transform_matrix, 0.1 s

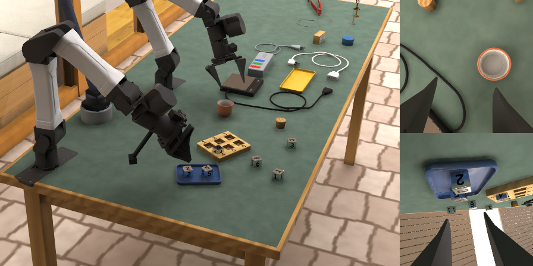R 421 -139 75, 52 61 -60, -76 65 -1, 46. L 330 300 98, 42 -13 -90, -71 -67 -23, 75. Camera 1234 -1470 1047, -43 75 -50, 86 51 3
right matrix: -0.387 -0.762 0.518 0.421 -0.463 0.647 0.605 -0.139 -0.797 -0.006 -0.604 0.075; gripper: 0.046
left matrix: 0.566 -0.708 0.423 0.330 -0.733 -0.666 -0.135 0.300 0.377 -0.234 -0.896 0.098; gripper: 0.075

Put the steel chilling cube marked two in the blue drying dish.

right matrix: -0.382 -0.762 0.523 0.412 -0.458 0.648 0.609 -0.151 -0.803 -0.007 -0.597 0.106
